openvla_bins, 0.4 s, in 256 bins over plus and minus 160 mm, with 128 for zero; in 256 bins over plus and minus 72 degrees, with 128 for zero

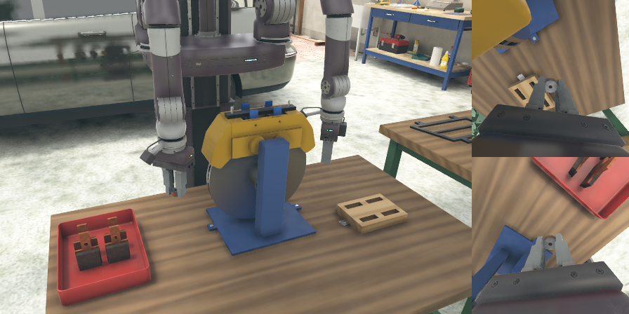R -157 87 968, -1 90 44, -94 -16 31, 23. L 278 -1 1136, 0 89 45, 26 -44 86, 23. Base. Camera 1377, 1 -89 -46

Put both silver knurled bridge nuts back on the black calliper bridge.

138 61 98 129 120 123 0 113 63 86 129 86 106 0 128 128 128
